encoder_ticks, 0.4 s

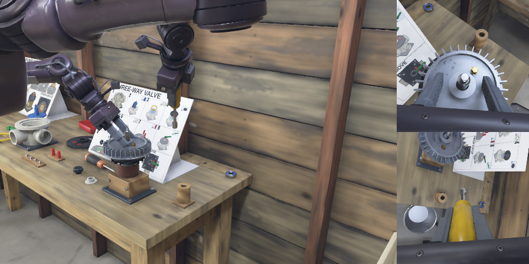R joints 141 80 -137 132 -56 -2 -139, 461 -237 1145, 47 29 -84, 86 8 51, 26. L joints 42 30 -57 97 -54 -24 -123, 502 -41 979, 26 -60 -76, -91 -41 0, 58. Torso joints 849. Base. Camera -319 -720 1373, 83 44 -33, 48 -88 3
3657,2959,491,3548,1409,2025,469,26,2522,2395,1397,3154,1437,1776,648,58,849,0,0,2048

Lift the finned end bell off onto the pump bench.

3657,2959,491,3548,1409,2025,469,0,2522,2394,1395,3154,1440,1774,645,29,849,0,0,2048
